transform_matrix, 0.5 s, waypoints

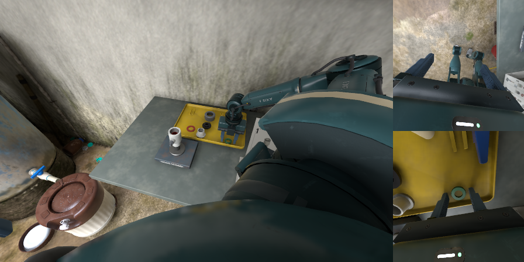R 308 -492 798, 0 0 -100, -86 -51 0, 48. L 313 163 1096, 0 0 -100, 0 -100 0, 110. Base. Head -45 46. Camera 86 -57 1340, 49 -49 -72, -71 -71 0
right matrix: 0.505 -0.863 -0.003 0.308 -0.863 -0.505 -0.004 -0.492 0.002 0.004 -1.000 0.798; gripper: 0.048
left matrix: 1.000 0.000 0.000 0.313 0.000 -1.000 -0.002 0.163 0.000 0.002 -1.000 1.096; gripper: 0.110
base: 0.000 0.000 0.000
head: -0.784 0.804

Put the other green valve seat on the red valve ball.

right matrix: 0.505 -0.863 -0.002 0.308 -0.863 -0.505 -0.003 -0.492 0.002 0.004 -1.000 0.798; gripper: 0.000
